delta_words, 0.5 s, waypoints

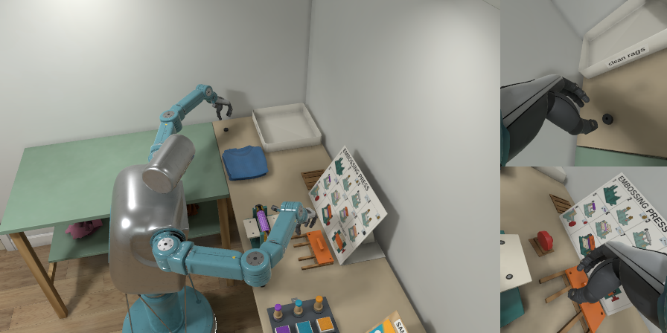R 181 1330 1163, -1 100 1, 72 0 69, 43, tips 15 15 124, 24 68 125, 6 77 125. L -181 1325 1984, 0 100 0, -75 0 -67, 39, tips 15 -20 125, 24 -74 126, 6 -74 126. Base. Camera 1423, -2 65 76, 100 3 0

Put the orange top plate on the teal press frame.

R right 41 up 1 near 23 tipnear 1 cw 21 close 17t500513500i500498500m500489500 L right 0 open 1t500501500i500500500m500500500 B500500500
